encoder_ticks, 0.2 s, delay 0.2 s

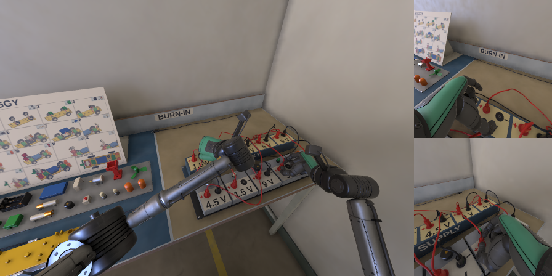R joints 0 13 13 127 22 -67 45, 506 -271 47, 39 49 -78, 82 -57 5, 5, tips 17 33 107, 18 60 110, 7 45 62, -10 43 56, -22 42 50. L joints 50 2 -58 96 -16 -106 126, 562 -35 85, 56 -27 -78, -43 -90 -1, 52, tips 15 -2 123, 15 -94 125, 6 -44 74, -10 -40 66, -21 -39 59. Torso joints 214. Base. Head 0 31. Camera 161 0 472, 76 0 -65, 0 -100 0
2053,2194,2197,3494,2297,1287,2559,5,17,33,107,18,60,110,7,45,62,-10,43,56,-22,42,50,2622,2076,1384,3139,1869,841,3478,52,15,-2,123,15,-94,125,6,-44,74,-10,-40,66,-21,-39,59,214,0,0,2048,2049,2400

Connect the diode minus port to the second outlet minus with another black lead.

2109,2269,2211,3517,2325,1172,2540,30,15,14,111,16,80,110,7,43,72,-10,40,64,-21,39,57,2656,2098,1402,3200,1915,774,3357,72,15,11,123,15,-106,123,6,-44,74,-10,-40,66,-21,-39,59,214,0,0,2048,2049,2400
